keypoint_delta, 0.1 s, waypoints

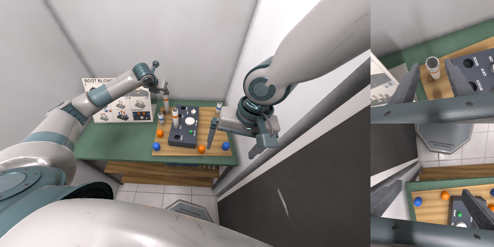R 150 379 193, 0 100 0, -97 0 26, 128. L -140 487 649, 15 80 58, 97 0 -25, 53. Camera 707, 0 78 63, 100 0 0

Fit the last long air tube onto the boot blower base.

R500500500501501500501500501 L503535512500500499500500500
